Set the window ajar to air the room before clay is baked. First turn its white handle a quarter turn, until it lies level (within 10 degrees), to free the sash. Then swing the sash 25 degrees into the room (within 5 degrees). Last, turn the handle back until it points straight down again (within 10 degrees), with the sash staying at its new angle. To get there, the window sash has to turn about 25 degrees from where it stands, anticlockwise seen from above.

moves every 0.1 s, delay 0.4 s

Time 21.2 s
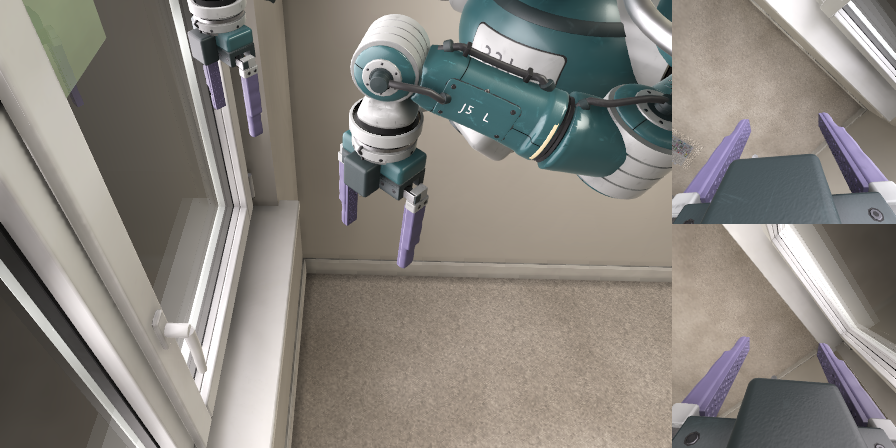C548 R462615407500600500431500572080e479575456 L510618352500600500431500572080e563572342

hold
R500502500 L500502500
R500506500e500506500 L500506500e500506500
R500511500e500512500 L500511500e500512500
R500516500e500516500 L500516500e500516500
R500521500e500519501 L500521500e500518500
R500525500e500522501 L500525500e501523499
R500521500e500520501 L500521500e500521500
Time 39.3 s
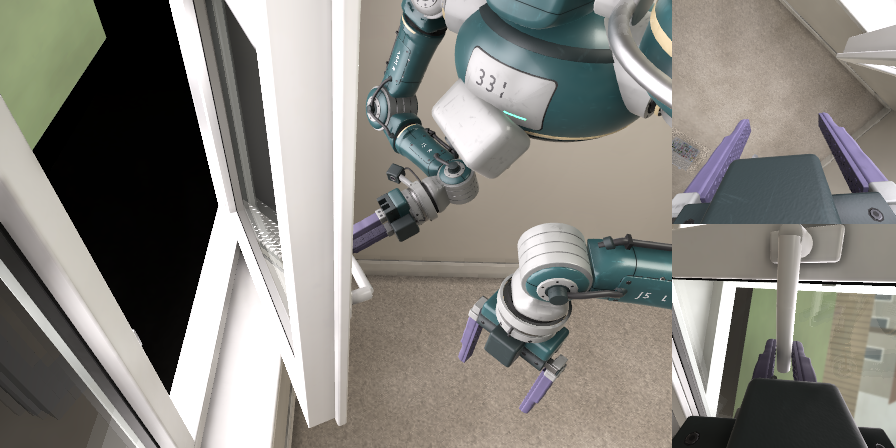C548 R495667386413537467462407496018e524644456 L548653325500600500431500572080e604593322

R510525490484498488500
R511524489484498488500
R511523487483498488500
R512522486483498488500
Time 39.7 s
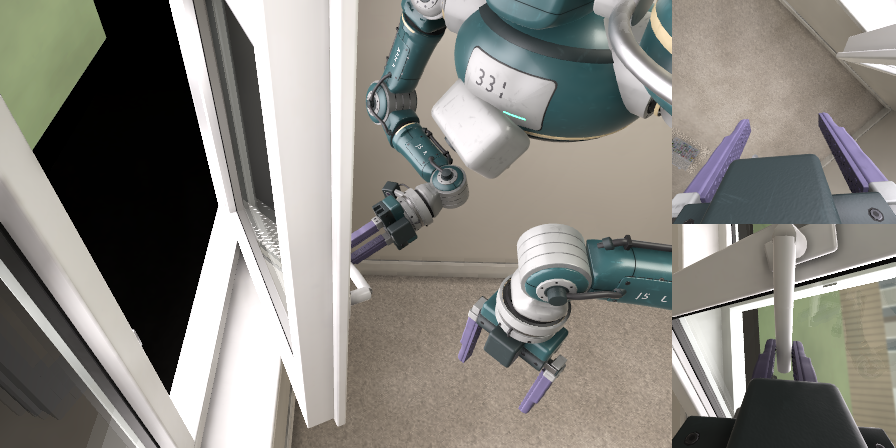C548 R496673385417535457454414519018e524644461 L548654325500600500431500572080e604594322

R512520485483498489500
R513519483483498489500
R513518482482498488500
R514516481482497488500
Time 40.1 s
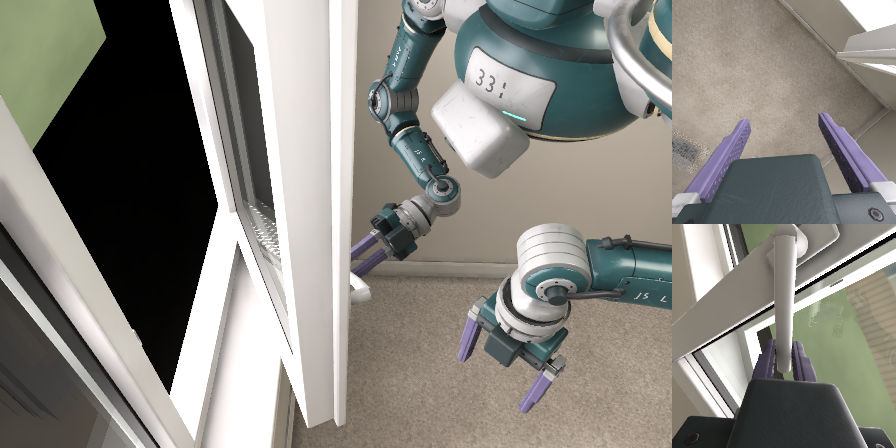C548 R497679382421532448445427539018e525644462 L548654325500600500431500572080e604594322

R514514480482497489500
R515513479482497489500
R515511478483497489500
R515509477482497489500
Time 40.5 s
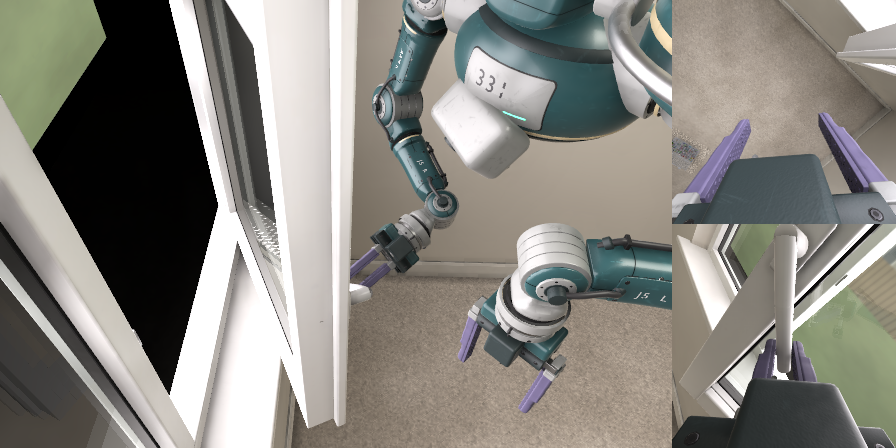C548 R499684377424526440438445555018e527645460 L548654325500600500431500572080e604594322

R514508476482498489500
R514506476484498490500
R514504476485498491500
R514502477487497492500
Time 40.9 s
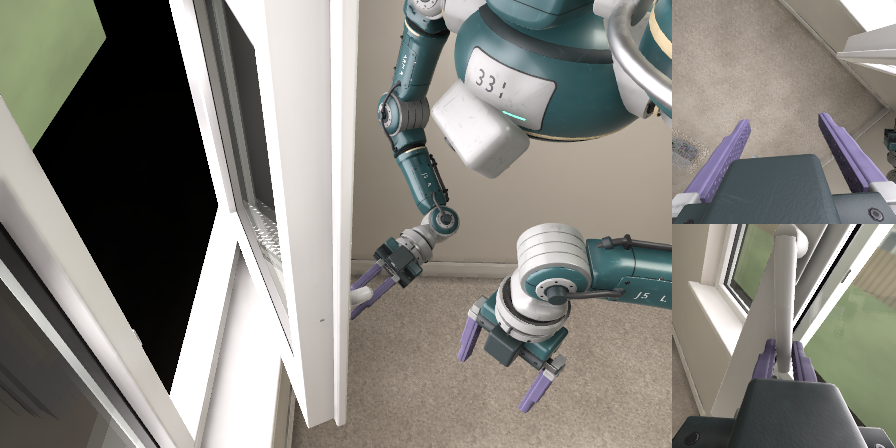C548 R502688371427518434432467566018e530645454 L548654325500600500431500572080e604594322

R513501479490497493500
R512500481492497494500
R512499483494497495500
hold
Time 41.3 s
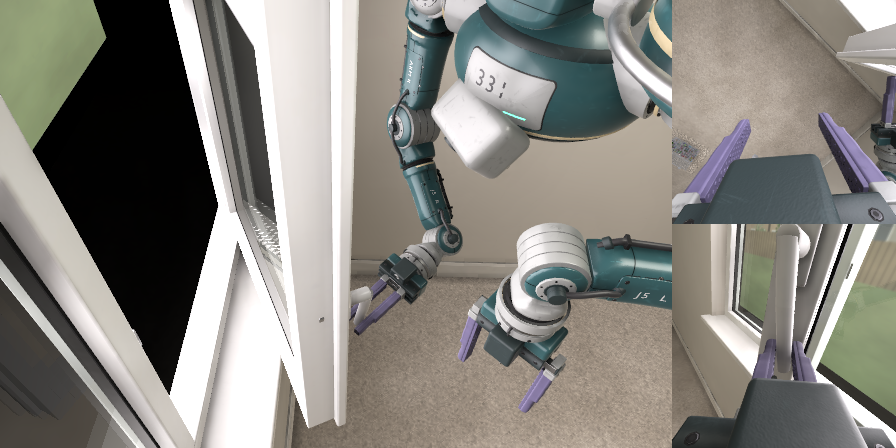C548 R504689365428510431430489571017e534645445 L548654325500600500431500572080e604594322

R509498488
R508498488498498498500
hold
R508498489
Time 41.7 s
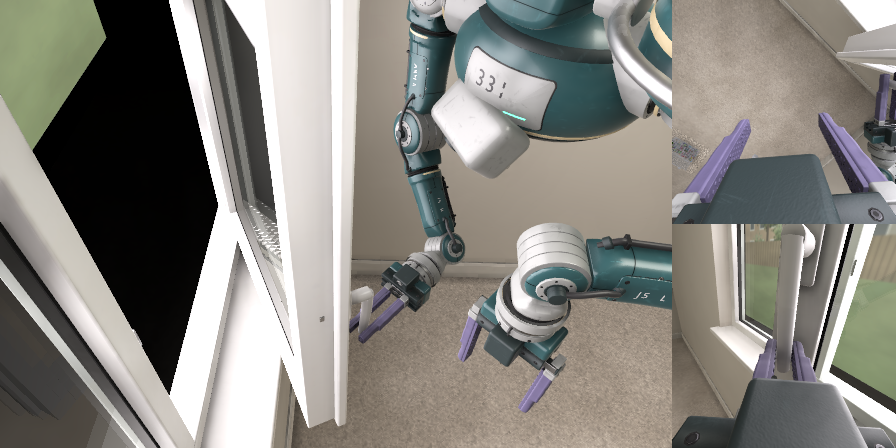C548 R506690362429507430429498571017e536644439 L548654325500600500431500572080e604594322

R508498490
R506499493501498499500
R505499497502498499500
R503499499502498499500
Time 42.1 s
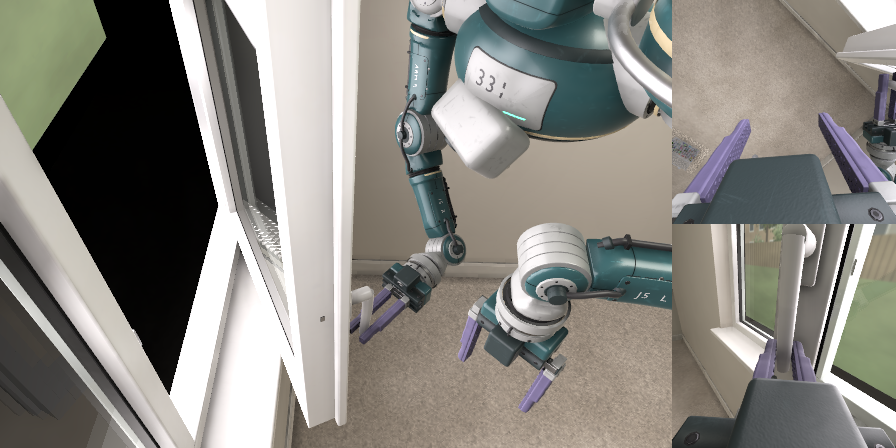C548 R506690362429507430429499571017e537644439 L548654325500600500431500572080e604594322

R501501499501499500523
R500501499
hold
hold
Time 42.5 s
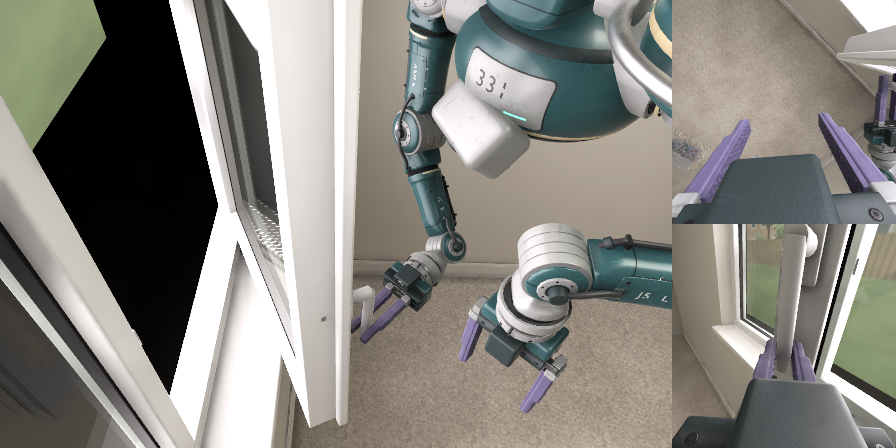C548 R507690362430509429429498570017e536645440 L548654325500600500431500572080e604594322

hold
R500501501
R501501502
R506501507
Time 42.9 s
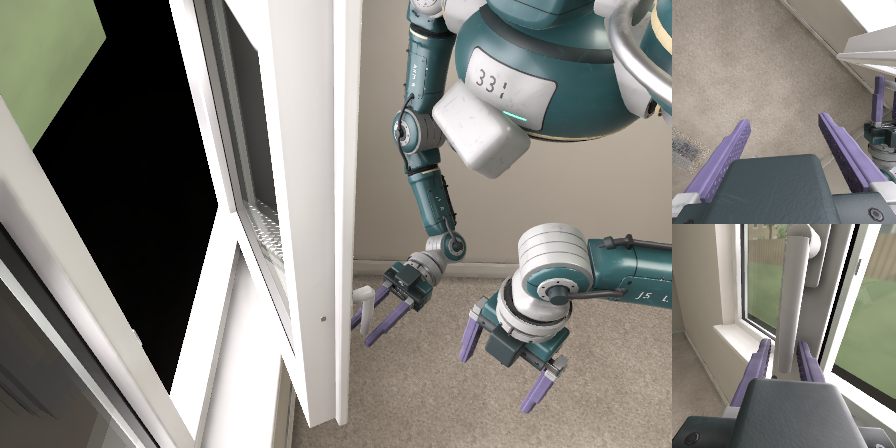C548 R507690361431509429428497570034e536645441 L548653325500600500431500572080e604594322

R511501513
R517502519
R521501522500500500540
R522501522
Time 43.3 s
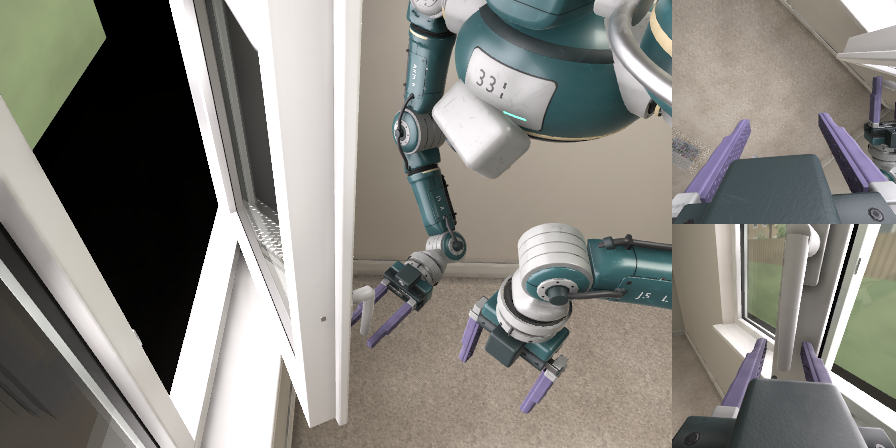C548 R507690362430509429428497570040e536645441 L548653325500600500431500572080e604594322

R520501521
R516501517
R511501512
R506501506
